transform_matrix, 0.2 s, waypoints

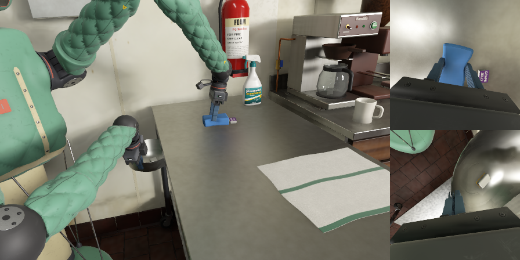R 373 284 835, -13 31 -94, -41 85 34, 3. L 536 596 961, -15 -12 -98, -61 79 0, 50. Camera 1050 -340 1366, -50 77 -40, 85 53 -6
right matrix: -0.903 -0.409 -0.133 0.373 -0.430 0.847 0.314 0.284 -0.016 0.341 -0.940 0.835; gripper: 0.003
left matrix: -0.775 -0.613 -0.153 0.536 -0.602 0.790 -0.119 0.596 0.194 0.000 -0.981 0.961; gripper: 0.050

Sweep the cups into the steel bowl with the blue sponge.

right matrix: -0.903 -0.409 -0.133 0.373 -0.430 0.846 0.316 0.284 -0.017 0.343 -0.939 0.836; gripper: 0.000
left matrix: -0.682 -0.720 -0.130 0.588 -0.705 0.694 -0.143 0.685 0.193 -0.005 -0.981 0.960; gripper: 0.049
